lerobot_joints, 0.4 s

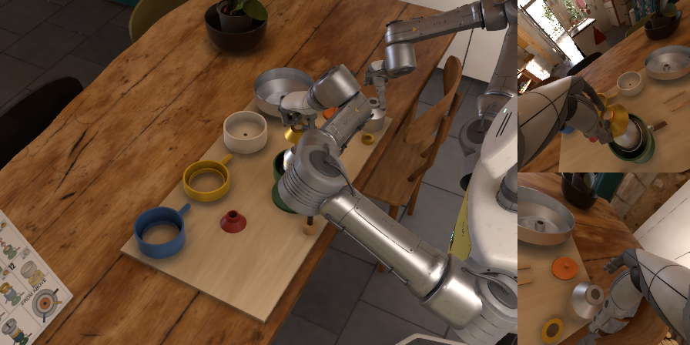R joints 68 122 -90 116 -117 59 -91, 375 -645 129, 0 0 -100, 42 -91 0, 104, tips 9 -11 133, 25 111 135, 7 113 135, -11 44 72. L joints 116 12 -85 95 73 -72 101, 539 -287 274, -2 -8 -100, -97 26 0, 11, tips 17 -33 122, 18 -71 124, 7 -49 68, -11 -46 60. Torso joints 643. Base. Camera 314 924 1396, 18 -67 -72, -97 -25 -1
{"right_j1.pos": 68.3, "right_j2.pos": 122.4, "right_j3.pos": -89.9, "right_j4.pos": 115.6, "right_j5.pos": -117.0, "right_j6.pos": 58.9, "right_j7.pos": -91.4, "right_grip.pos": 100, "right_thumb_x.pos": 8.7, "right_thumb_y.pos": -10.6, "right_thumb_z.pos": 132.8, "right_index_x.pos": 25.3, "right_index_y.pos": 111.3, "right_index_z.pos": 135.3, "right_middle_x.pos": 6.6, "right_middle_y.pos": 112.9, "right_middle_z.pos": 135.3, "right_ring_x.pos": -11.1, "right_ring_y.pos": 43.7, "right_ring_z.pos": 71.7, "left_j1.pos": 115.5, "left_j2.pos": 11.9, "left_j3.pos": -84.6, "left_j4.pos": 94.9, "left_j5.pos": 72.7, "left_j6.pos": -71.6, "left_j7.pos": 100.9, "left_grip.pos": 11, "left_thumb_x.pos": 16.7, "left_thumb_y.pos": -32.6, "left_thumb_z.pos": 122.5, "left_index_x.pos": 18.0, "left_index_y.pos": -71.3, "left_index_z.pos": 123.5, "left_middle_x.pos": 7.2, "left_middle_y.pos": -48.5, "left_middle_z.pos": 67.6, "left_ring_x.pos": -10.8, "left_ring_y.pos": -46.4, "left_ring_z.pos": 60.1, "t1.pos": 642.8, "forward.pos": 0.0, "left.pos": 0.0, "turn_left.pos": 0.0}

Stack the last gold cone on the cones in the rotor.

{"right_j1.pos": 68.3, "right_j2.pos": 122.3, "right_j3.pos": -89.9, "right_j4.pos": 115.5, "right_j5.pos": -116.9, "right_j6.pos": 59.0, "right_j7.pos": -91.4, "right_grip.pos": 100, "right_thumb_x.pos": 9.2, "right_thumb_y.pos": -9.8, "right_thumb_z.pos": 132.9, "right_index_x.pos": 24.8, "right_index_y.pos": 112.9, "right_index_z.pos": 134.3, "right_middle_x.pos": 6.3, "right_middle_y.pos": 113.0, "right_middle_z.pos": 135.0, "right_ring_x.pos": -11.1, "right_ring_y.pos": 43.7, "right_ring_z.pos": 71.8, "left_j1.pos": 113.8, "left_j2.pos": 11.7, "left_j3.pos": -85.6, "left_j4.pos": 95.9, "left_j5.pos": 71.0, "left_j6.pos": -71.0, "left_j7.pos": 102.2, "left_grip.pos": 0, "left_thumb_x.pos": 16.7, "left_thumb_y.pos": -42.6, "left_thumb_z.pos": 119.3, "left_index_x.pos": 19.7, "left_index_y.pos": -61.3, "left_index_z.pos": 119.4, "left_middle_x.pos": 7.2, "left_middle_y.pos": -48.7, "left_middle_z.pos": 68.2, "left_ring_x.pos": -10.8, "left_ring_y.pos": -46.4, "left_ring_z.pos": 60.0, "t1.pos": 642.8, "forward.pos": 0.0, "left.pos": 0.0, "turn_left.pos": 0.0}
